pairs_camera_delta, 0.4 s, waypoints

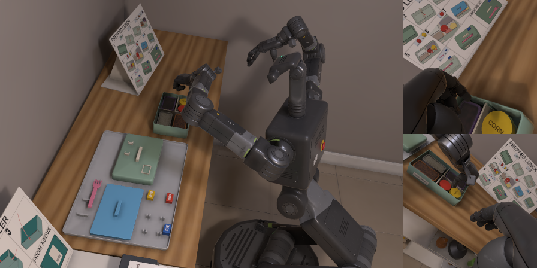R 266 -296 2088, -12 77 63, -99 -16 1, 96, tips 15 -12 123, 21 106 124, 4 106 125, -13 107 122, -28 104 102. L -84 -186 2190, -23 68 69, 64 64 -42, 35, tips 16 -12 124, 15 -81 125, 6 -43 74, -10 -41 66, -21 -39 59. Base. Camera 1321, 12 -77 -62

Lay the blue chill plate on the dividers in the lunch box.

R: position x=-1 y=+0 z=+1 rotation rx=+0.1 ry=+0.0 rz=+0.0 thumb thumb_x=+0 thumb_y=+0 thumb_z=+0 | L: position x=-2 y=+16 z=-20 rotation rx=-6.5 ry=+3.3 rz=-5.4 grip=-1 thumb thumb_x=+0 thumb_y=-1 thumb_z=+0 index index_x=+0 index_y=+1 index_z=+0 middle middle_x=+0 middle_y=+0 middle_z=+0 ring ring_x=+0 ring_y=+0 ring_z=+0 little little_x=-1 little_y=+0 little_z=-1 | base forward=+0 left=+0 turn_left=+0.0
